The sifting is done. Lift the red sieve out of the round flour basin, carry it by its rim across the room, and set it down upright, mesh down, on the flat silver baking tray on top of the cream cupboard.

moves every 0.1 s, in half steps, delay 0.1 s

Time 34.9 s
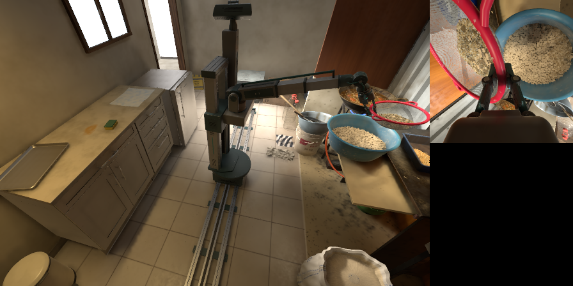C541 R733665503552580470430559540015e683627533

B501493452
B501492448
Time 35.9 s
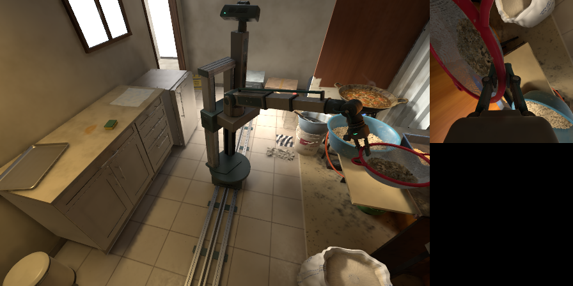C541 R669665414535580452453559565015e637627464

B512481419
B515481417
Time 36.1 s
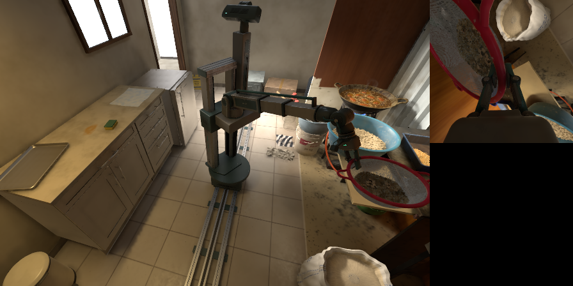C541 R646665395529580448461559570015e621627448

B517481415
B519480413
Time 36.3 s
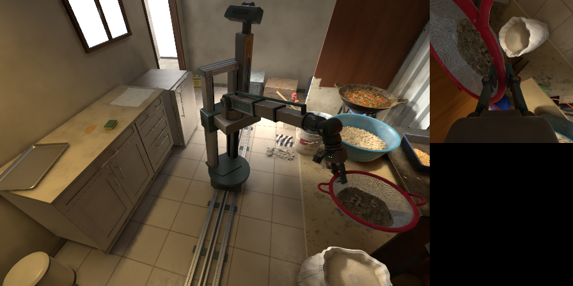C541 R621665377523580445470559574015e602627433

B520480411
B523481410
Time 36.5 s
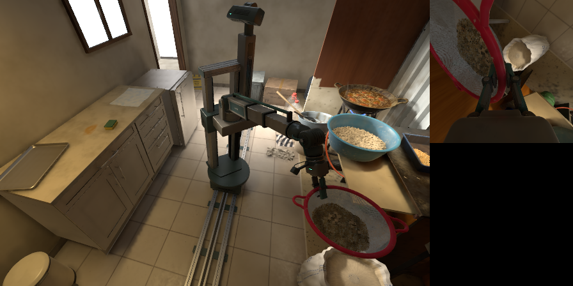C541 R592665360516580443479559578015e581627419

B525482409
B527483408
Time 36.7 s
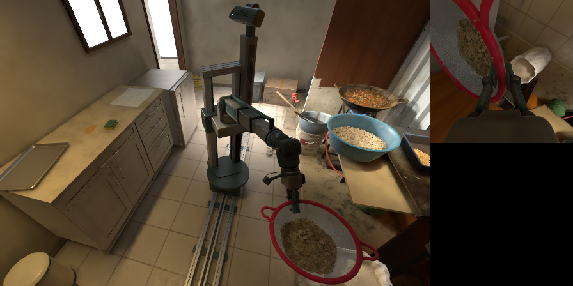C541 R562665347508580441489559580015e558627406

B528485408
B530487408
